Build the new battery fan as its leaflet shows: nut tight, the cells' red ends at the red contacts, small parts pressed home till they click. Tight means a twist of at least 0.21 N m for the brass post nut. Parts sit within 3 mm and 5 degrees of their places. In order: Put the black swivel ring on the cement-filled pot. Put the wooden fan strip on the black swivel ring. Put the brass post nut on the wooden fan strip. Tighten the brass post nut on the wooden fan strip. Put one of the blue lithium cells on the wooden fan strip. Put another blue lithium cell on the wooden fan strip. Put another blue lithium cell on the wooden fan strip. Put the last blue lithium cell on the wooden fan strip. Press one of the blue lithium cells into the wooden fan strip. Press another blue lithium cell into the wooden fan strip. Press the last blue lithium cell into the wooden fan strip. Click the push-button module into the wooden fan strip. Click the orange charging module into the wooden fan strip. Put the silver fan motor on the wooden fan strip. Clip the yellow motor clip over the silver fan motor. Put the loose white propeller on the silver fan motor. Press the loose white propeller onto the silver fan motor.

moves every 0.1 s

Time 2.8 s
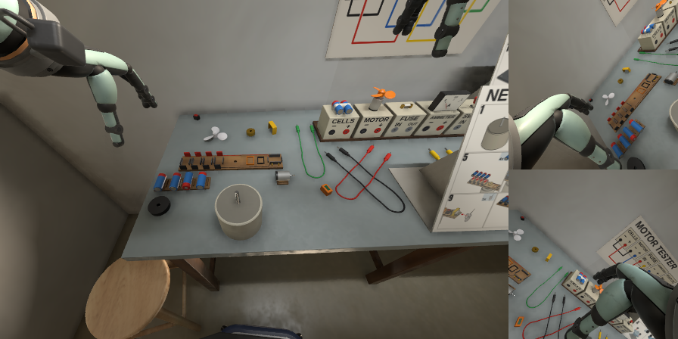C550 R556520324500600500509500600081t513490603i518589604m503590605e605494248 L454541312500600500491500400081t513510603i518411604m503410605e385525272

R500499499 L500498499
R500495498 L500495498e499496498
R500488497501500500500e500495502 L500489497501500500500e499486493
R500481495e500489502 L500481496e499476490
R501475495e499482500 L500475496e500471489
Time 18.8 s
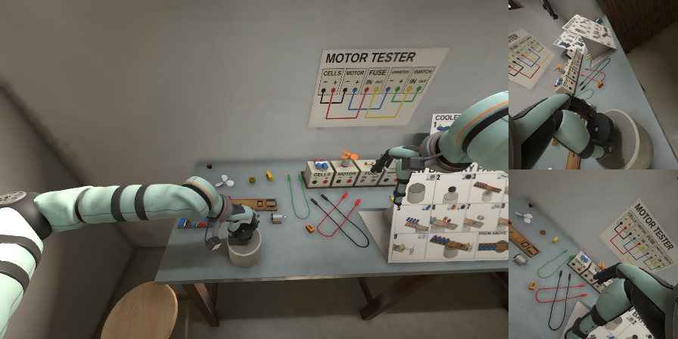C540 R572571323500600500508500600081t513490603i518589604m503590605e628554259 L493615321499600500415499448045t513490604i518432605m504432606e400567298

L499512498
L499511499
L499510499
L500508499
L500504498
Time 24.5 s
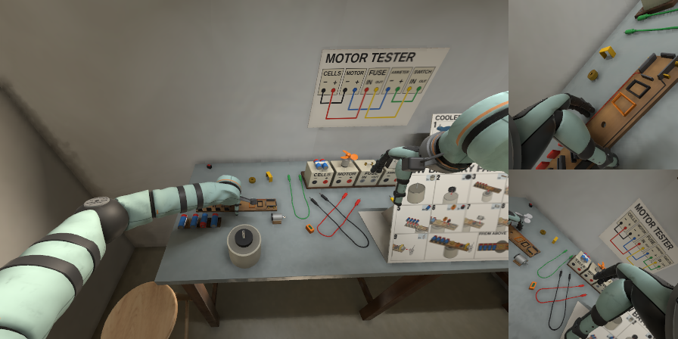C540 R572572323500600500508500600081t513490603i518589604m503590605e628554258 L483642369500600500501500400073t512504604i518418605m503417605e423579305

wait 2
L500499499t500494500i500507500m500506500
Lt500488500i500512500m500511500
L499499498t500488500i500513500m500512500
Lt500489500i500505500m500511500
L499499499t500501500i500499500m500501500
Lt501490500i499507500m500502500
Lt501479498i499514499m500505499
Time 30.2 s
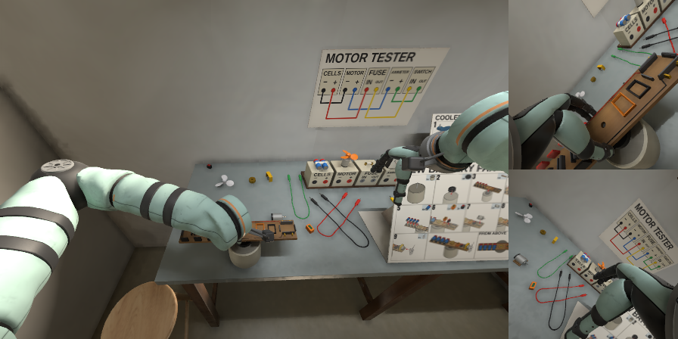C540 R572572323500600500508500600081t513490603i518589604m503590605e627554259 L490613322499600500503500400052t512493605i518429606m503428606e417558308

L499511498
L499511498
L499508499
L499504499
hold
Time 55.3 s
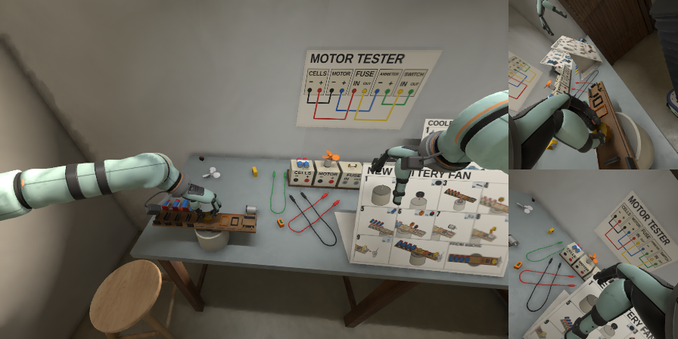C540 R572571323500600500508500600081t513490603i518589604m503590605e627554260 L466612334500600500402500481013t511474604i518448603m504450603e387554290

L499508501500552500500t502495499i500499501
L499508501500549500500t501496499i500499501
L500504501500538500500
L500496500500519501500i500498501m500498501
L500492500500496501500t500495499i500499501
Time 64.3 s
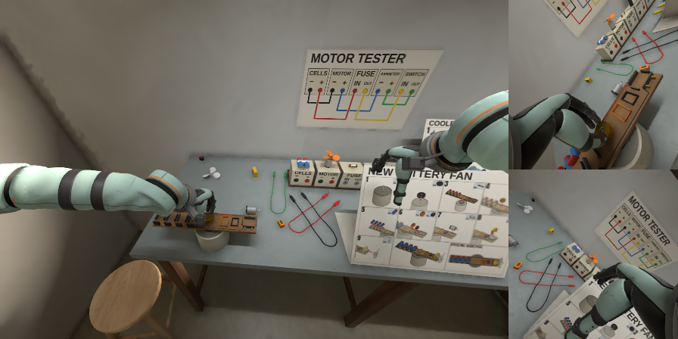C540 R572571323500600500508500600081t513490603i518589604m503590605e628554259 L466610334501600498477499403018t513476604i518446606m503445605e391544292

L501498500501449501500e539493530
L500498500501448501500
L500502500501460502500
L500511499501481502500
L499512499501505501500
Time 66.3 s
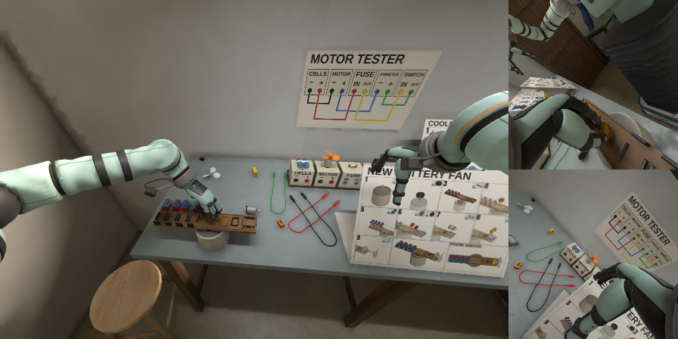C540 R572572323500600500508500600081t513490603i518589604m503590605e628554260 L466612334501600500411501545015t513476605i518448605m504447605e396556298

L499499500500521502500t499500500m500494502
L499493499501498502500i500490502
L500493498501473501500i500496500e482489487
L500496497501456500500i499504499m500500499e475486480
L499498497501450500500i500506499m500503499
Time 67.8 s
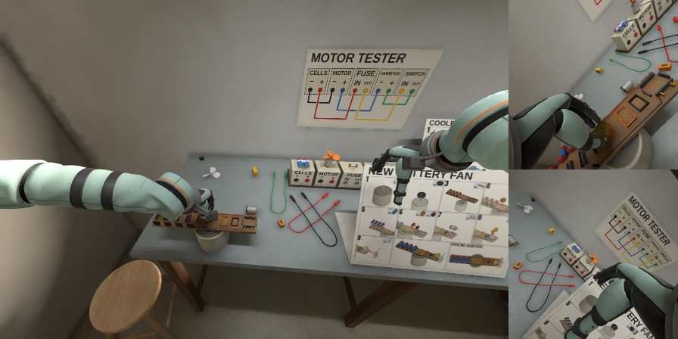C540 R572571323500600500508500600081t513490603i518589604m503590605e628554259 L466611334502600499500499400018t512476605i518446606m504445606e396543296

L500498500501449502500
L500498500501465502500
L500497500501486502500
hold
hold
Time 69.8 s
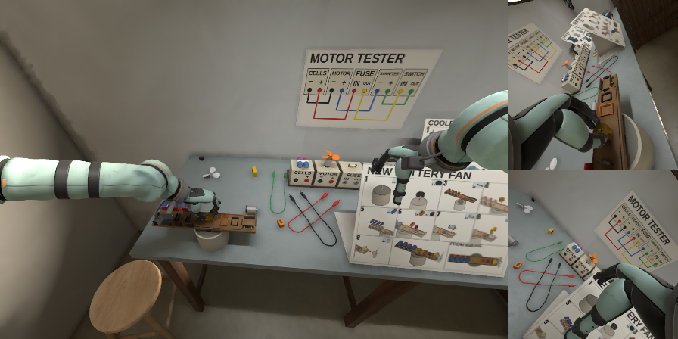C540 R572571323500600500508500600081t513490603i518589604m503590605e627554260 L466612334500600501410500456016t513476605i517448604m504447604e387540289

L497509500499540501500m500497502e503527508
L497509500499544501500i500493502
L497509500499550500500m500496502
L498509500499551500500i501493503
L499509500500548501500t499500500m500496503
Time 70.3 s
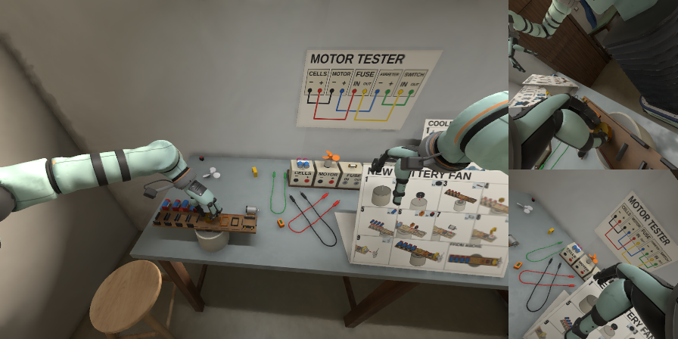C540 R572572323500600500508500600081t513490603i518589604m503590605e628554260 L466612334501600500406501533016t514476604i517447605m503447604e394552296

L499504500500534501500i501492503
L499496499500516502500
L500494499501491502500t499500500m500496501e495491496
L500495498501466501500i500501499e479488484
L499496497501453500500i500505498m500501499e474486478
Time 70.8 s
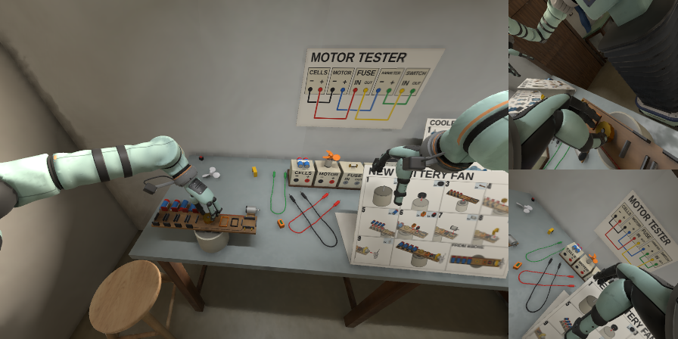C540 R572571322500600500508500600081t513490603i518589604m503590605e628553258 L466611333499600500405499530021t513476604i518442607m504443607e395551295

L499497497501449500500m500503499
L500497499501450500500
L500499499500454499500
L501499499500457499500
L501498499501459499500
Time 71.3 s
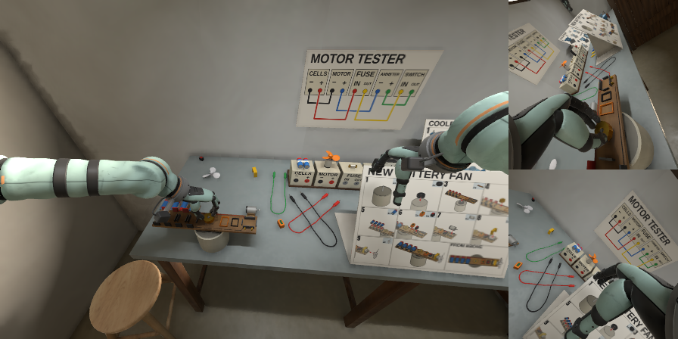C540 R572572323500600500508500600081t513490603i518589604m503590605e628554259 L466611333499600499416499445018t513476604i518445606m504446606e387540288

L501498498501460500500e499505500
L501498499501456500500
L501498500501451500500
L501497501501449500500
L501498501501449501500
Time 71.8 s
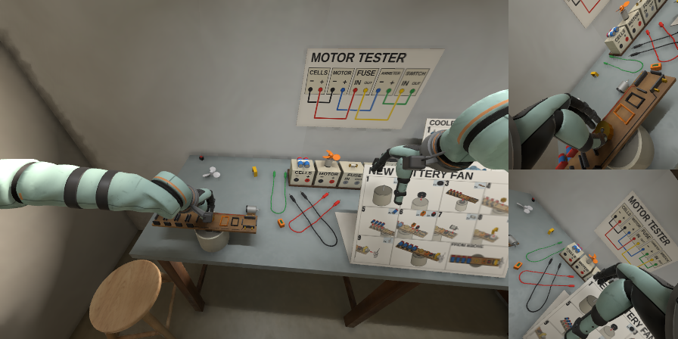C540 R572571323500600500508500600081t513490603i518589604m503590605e628553259 L466610333501600499490499400018t513476604i518445606m504446606e392543293

L501498500501449501500
L500498500501450502500e546487528
L500504499501465502500
L500512498501486502500
L499511498500510501500
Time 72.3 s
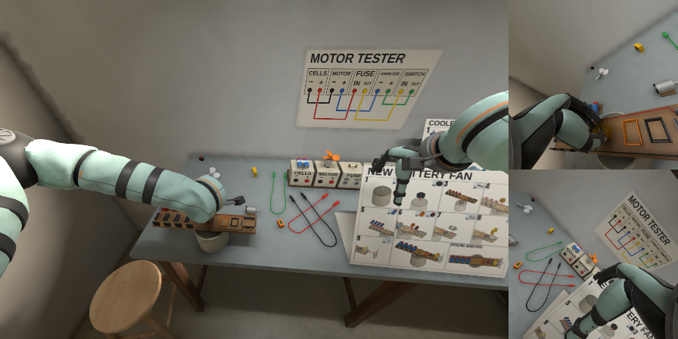C540 R572572323500600500508500600081t513490603i518589604m503590605e627554259 L466612334500600501546501411017t513475604i518445606m503446604e409540304

L499509497498532500500m500499501
L498509498498545500500
L498509498499551500500i499501500
L498509497499554500500m500499502
L498509497498555500500e475498477
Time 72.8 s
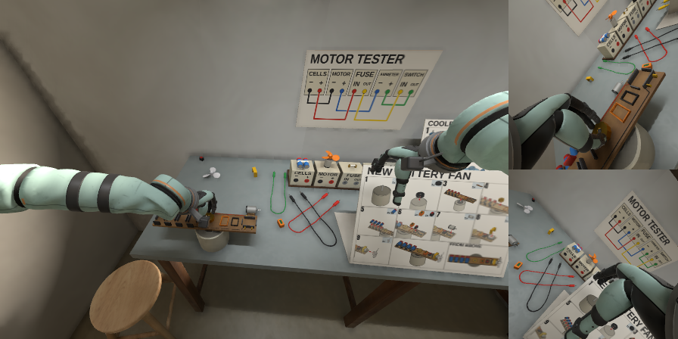C540 R572571323500600500508500600081t513490603i518589604m503590605e628554260 L467612334500600500460500408017t512475604i517445605m503446604e391545293

L498509498499550500500i500501500m501499503e487492486
L497509498499543500500m501498503
L497509498499539500500t502500501
L497509499499539500500m501497504e499514502
L497509500500540500500e498532504
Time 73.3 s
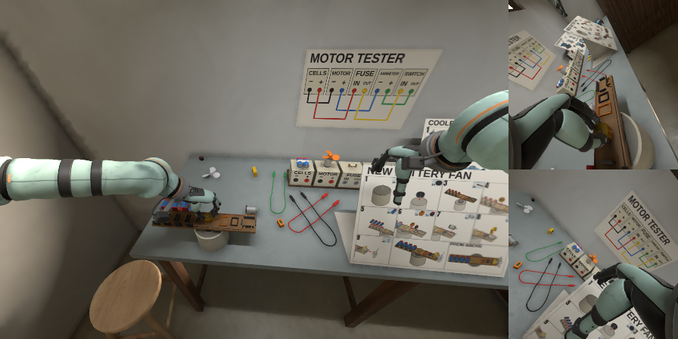C540 R572571323500600500508500600081t513490603i518589604m503590605e627554260 L466612334499600500406500465017t513477605i518447605m504448604e387542289

L497509499499543500500t502499500m500495504e505534510
L497509499499549500500i500499500m500494504e515529517
L498509499499552500500m500494504e523524522
L498509499499550500500t500499500m500493504e528519524
L498506500499540500500m500492504e526512520
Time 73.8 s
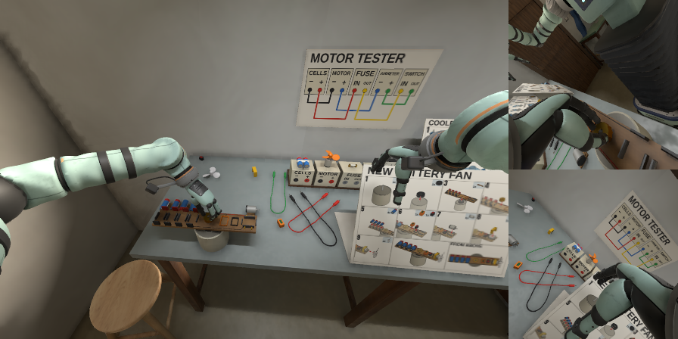C540 R572571323500600500508500600081t513490603i518589604m503590605e627554259 L466612334500600500414500551017t514477605i518446605m504449604e396553297

L498498500500521500500m500491504e515502511
L499493499500499500500t499499499m500491504
L500494498500473500500m500492503
L499496497500456500500t499500500m500498500
L499497497501450500500m500504498
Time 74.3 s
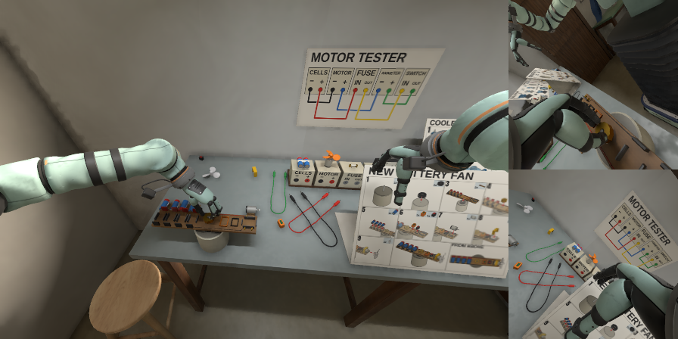C540 R572571322500600500508500600081t513490603i518589604m503590605e628553258 L466611333499600499404499526020t513475604i518446605m504440608e392551293

L500498499501450500500m500505497e482478481
L501498500501453499500m500504498
L501498499501455499500
L501498498500457500500
L501498498500458500500
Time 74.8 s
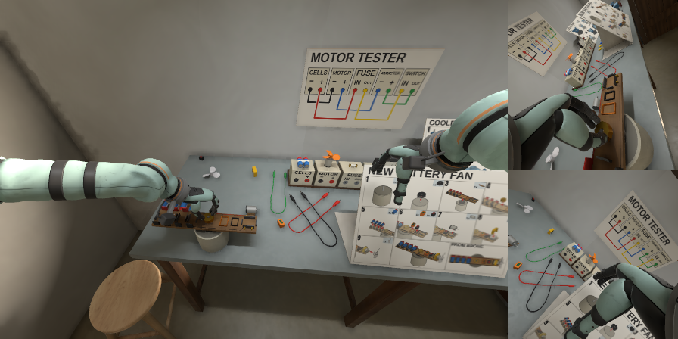C540 R572571323500600500508500600081t513490603i518589604m503590605e628553259 L466611333499600498424498435018t513476605i518446605m504445606e387540287

L501498499501455500500
L501498500502451500500
L500498501502449500500
L500498501501449500500
L501498501501449501500
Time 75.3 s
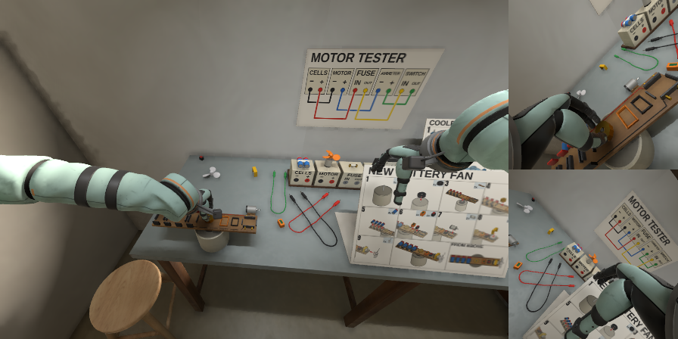C540 R572571323500600500508500600081t513490603i518589604m503590605e628553259 L466611333502600499508499400018t513475605i518446605m504445606e396542296

L501498500501449502500e546488529
L500498499501463502500
L500497499500484502500
L499498499500496501500
hold
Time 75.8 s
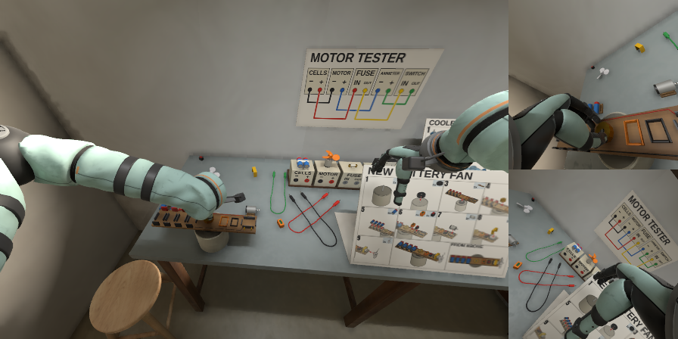C540 R572571323500600500508500600081t513490603i518589604m503590605e627553259 L466610334500600500550500413018t513475605i518446605m504445606e409538304

hold
hold
hold
L500507499
L500514499500503500500
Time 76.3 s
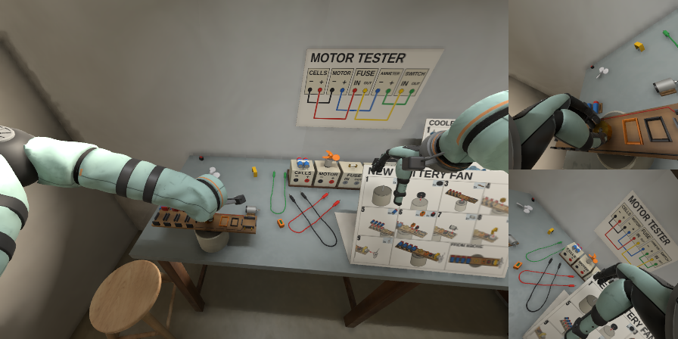C540 R572571323500600500508500600081t513490603i518589604m503590605e627554259 L466612334500600501549501413017t513476605i517447605m504446605e410539304

L499510499500519500500
L499509497498537500500
L498509498498547500500
L498509498498552499500e461509472
L498509497498554500500i501498501e467501473
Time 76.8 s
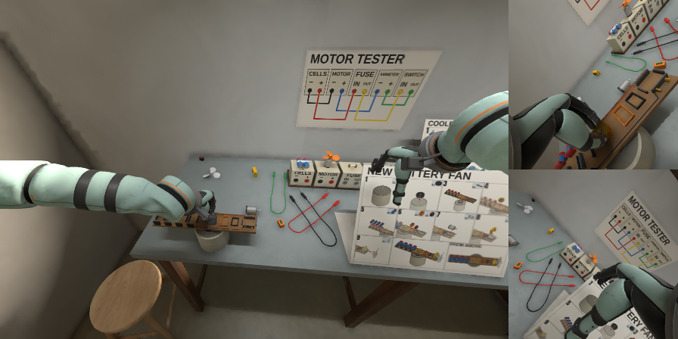C540 R572572323500600500508500600081t513490603i518589604m503590605e628554260 L467613335500600501474500404017t512476605i517447604m504446604e394544296

L498510497498553500500t501500500i501497502e479497480
L498510497498547500500m499499502e490491489
L497509497499541500500i501496502e499488497
L497509499499537500500m499498502e504496503
L496510500499536501500t502500499i501494502e499516503
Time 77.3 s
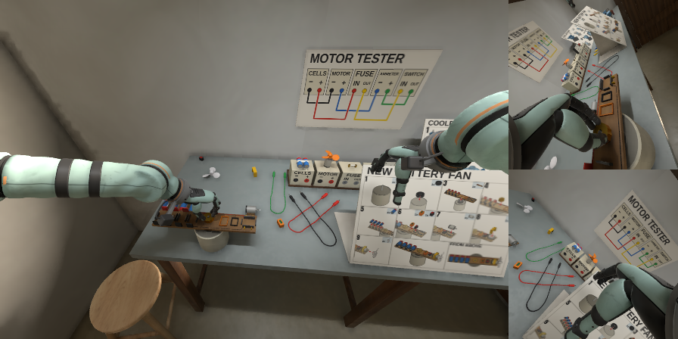C540 R572571323500600500508500600081t513490603i518589604m503590605e627554260 L466612334500600500411500454016t513476605i518449604m503448604e388538289

L496509500499537501500i501493502e500529506
L497509500499541500500i501492502m500496502e505529510
L497509500499547500500t500499500e514528517
L498509500500551501500t499500501i501492503m500496503e522524522
L499509500500550501500i501492503m500496503e528518524
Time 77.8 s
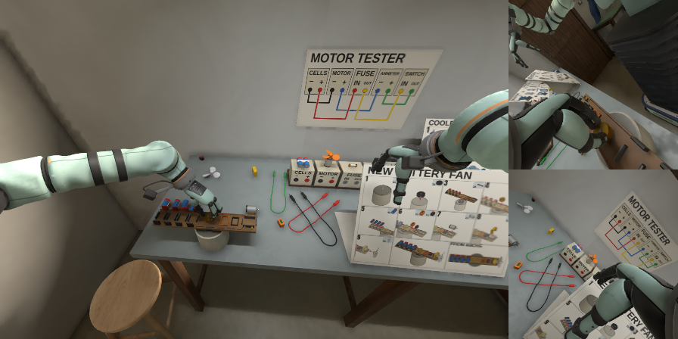C540 R572571323500600500508500600081t513490603i518589604m503590605e628554260 L466612334501600500407501537016t513476604i518448605m504447605e393550295

L499506500500540501500i500491503m500495503e526510520
L499499500500521501500
L500494499500498501500i500490502
L500493498501472501500i500498499m499495501
L499495497501455501500i500505498m500499499
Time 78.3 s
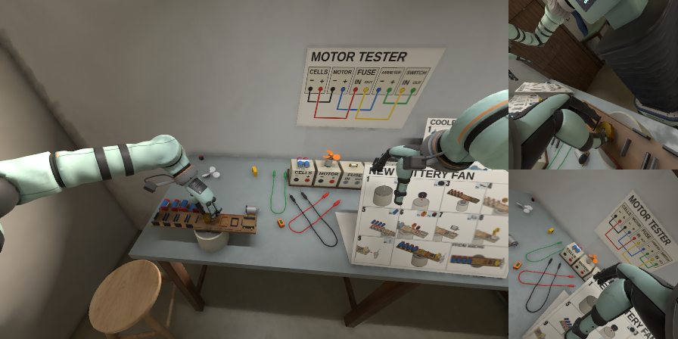C540 R572571322500600500508500600081t513490603i518589604m503590605e628553258 L466610333500600500406500535022t513476605i518440607m503442607e395550296

L499497497500450500500i500506498m500502498e477482478
L500499498500451500500i500504499m500503499
L500499499501455500500m500503499
L500499500501458500500
L501498499500460499500
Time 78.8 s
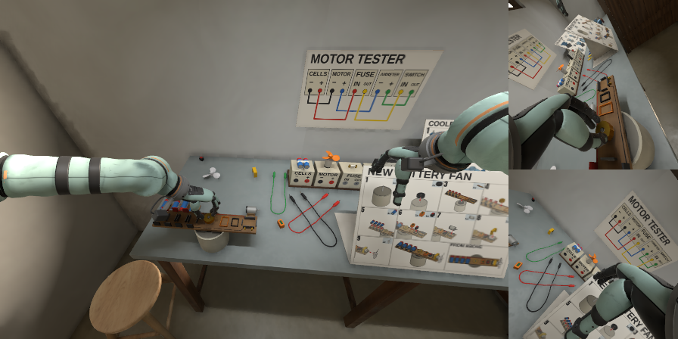C540 R572572323500600500508500600081t513490603i518589604m503590605e628554259 L466611334499600499410499457018t513476605i518445605m503446605e388539288

Re500501501 L502498498500461499500e499500499
L501498498501459500500
L500498500501454500500
L500498501501450500500
L501499500501449501500
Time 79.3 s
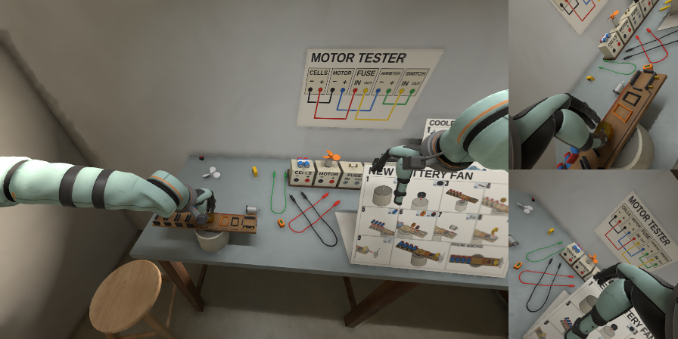C540 R572571323500600500508500600081t513490603i518589604m503590605e628553259 L466610333501600499471499404018t513476605i518445605m503446605e392540292

L501499500501449501500
L500498500501449501500
L500501499500455502500
L500509499500475502500
L500513499500498501500
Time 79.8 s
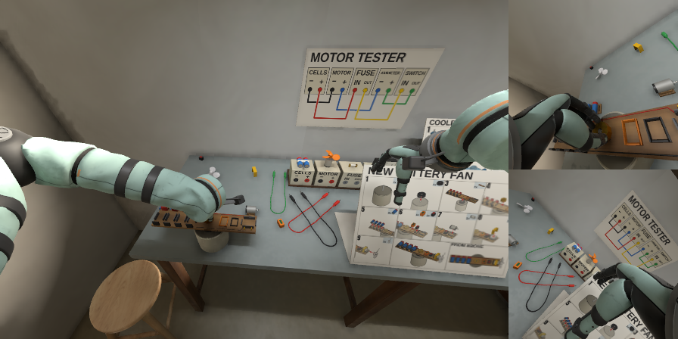C540 R572571323500600500508500600081t513490603i518589604m503590605e627553258 L466612334501600501548500413018t513476605i518445605m503446605e409539304

L499509497499522501500m500499501
L498509497499539501500e469514484
L498509498498548500500e461512476
L498509498498553500500e463508473
L497509497499554500500t500499500m501498503
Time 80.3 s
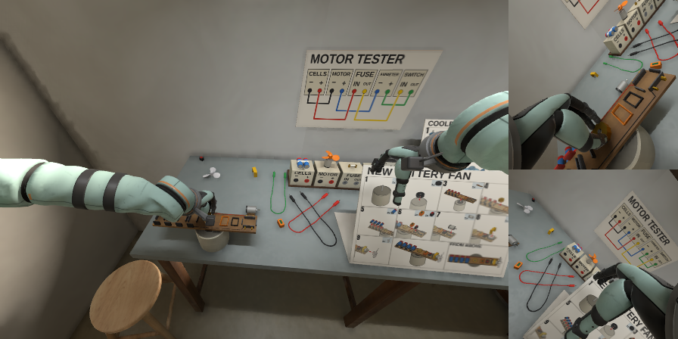C540 R572571323500600500508500600081t513490603i518589604m503590605e628554260 L467613335500600501470500405017t512476605i518446605m503447604e394542295

L497509497498552500500m501497503
L497509498498546500500
L497509498499540500500
L497509499500537500500m500496504
L497509500499537500500t501499499e500518504
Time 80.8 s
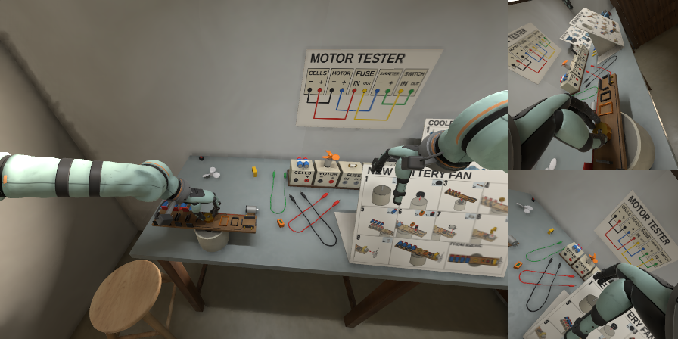C540 R572571323500600500508500600081t513490603i518589604m503590605e627554260 L466612334499600501410500456017t513476605i518446605m504447604e388538289

L497509500499538500500e498533505
L497509500499542500500t500498499m500494504
L498508500499549500500
L498508500499551500500m500493505
L498508500499549500500m500492505
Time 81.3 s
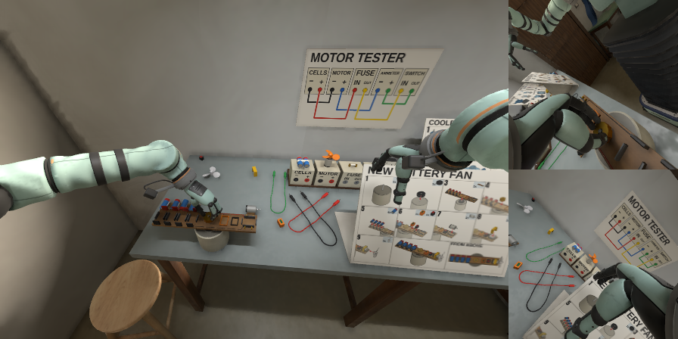C540 R572571323500600500508500600081t513490603i518589604m503590605e627553259 L466612334500600500408500540016t514476604i518446605m504448604e393551296

L499504500499536500500t499499500
L499496500500517500500m500491505
L499492499500493501500m500490505e497490497
L500494498500469501500t499500501m500491503
L500496497500454500500m500499500
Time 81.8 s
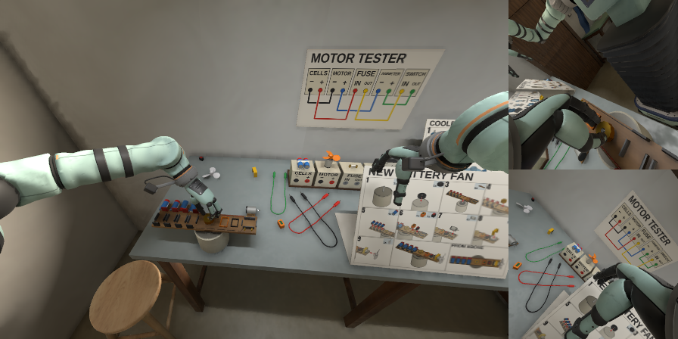C540 R572572323500600500508500600081t513490603i518589604m503590605e628553258 L466611333499600500409499541020t513475604i518446605m504439609e395551296

L500498497501450499500t500501500m500505497
L500498499501451500500m500506496
L500499500500454500500e493475489
L501499499501457499500m500502499
L501498498501459499500
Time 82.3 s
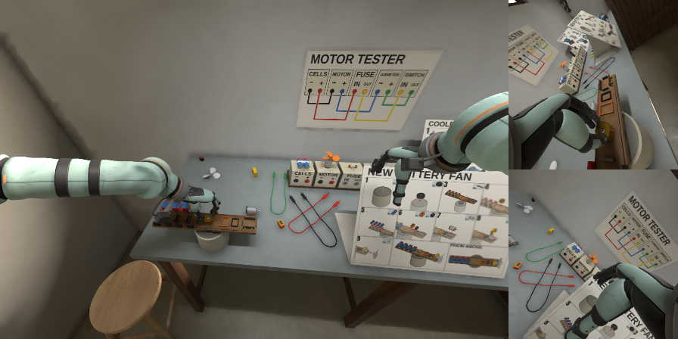C540 R572572323500600500508500600081t513490603i518589604m503590605e628554259 L466612334499600499415499447018t513476604i518446605m504445605e388540288

L501498498500460499500e500505500
L501498499501456500500
L500498500501452500500
L500496502501449500500
L501498501501449501500
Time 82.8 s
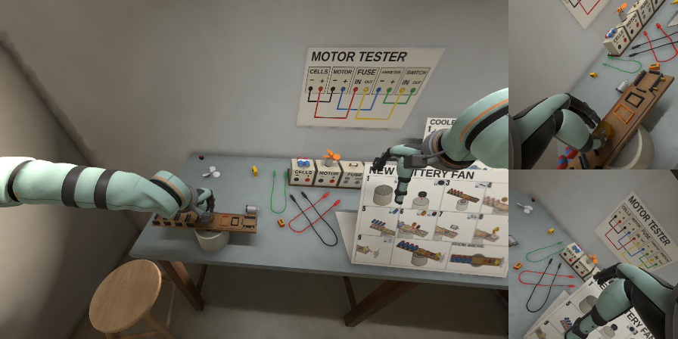C540 R572570322500600500508500600081t513490603i518589604m503590605e628553258 L466610333501600499479499402018t513476604i518446605m504445606e392541292

L501499500501449501500
L500499500501449501500
L500498500501462502500
L500498499500483502500
hold
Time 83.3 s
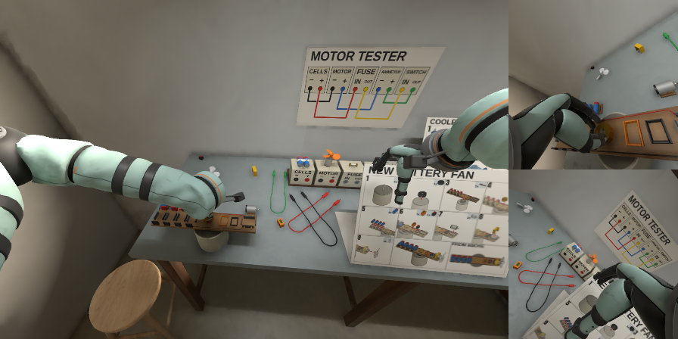C540 R572571322500600500508500600081t513490603i518589604m503590605e627553258 L466610333501600500550500413018t513476604i518446605m504445606e408538303

hold
hold
hold
hold
L500507499
L499514499500503500500
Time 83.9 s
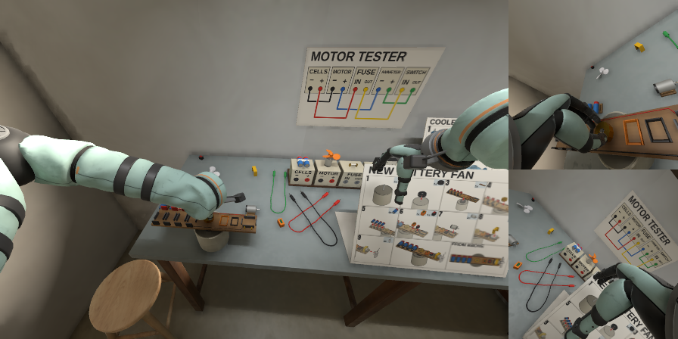C540 R572571322500600500508500600081t513490603i518589604m503590605e628553258 L466611333500600500549500413018t513476604i518446605m504445606e409539304

L499511499500519500500
L499510497499536500500
L498511497498546500500e461512477
L497511497497551500500i500498501
L497512497497553500500i500497502m500498502
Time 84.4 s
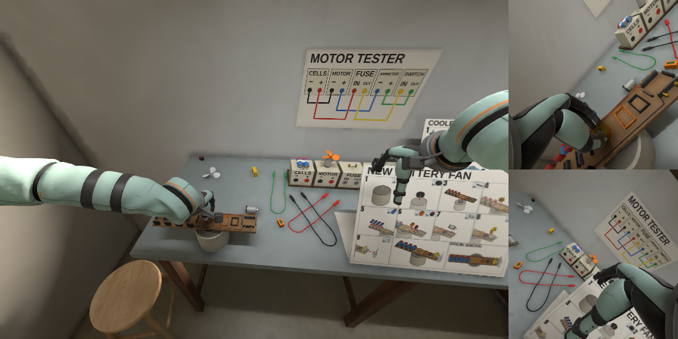C540 R572571323500600500508500600081t513490603i518589604m503590605e627554260 L467613335500600501485501401016t513476604i518448604m504447604e394544296

L497513497498552500500t500499501i500496502
L497513497498546500500i500495502m500497502e490493489
L496514497498540500500m500496502e499488497
L496514499498537501500t501499500i501493502
L496514500499535501500i501493503m500496503e503508505
